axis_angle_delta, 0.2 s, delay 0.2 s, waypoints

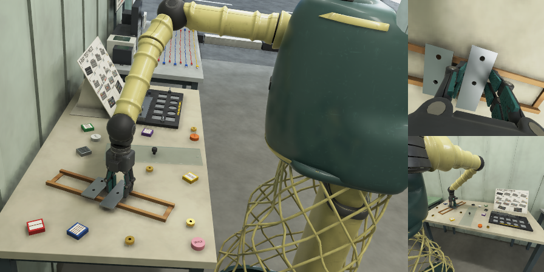R 620 188 34, 0 0 -100, -100 9 0, 50. Base. Camera 232 1157 835, 12 -87 -48, -97 -20 13

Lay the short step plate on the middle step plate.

position: 0.3 -1.3 5.4; rotation: -0.14 -0.12 -0.98 0.8; gripper: 3.8
base: 0.0 0.0 0.0
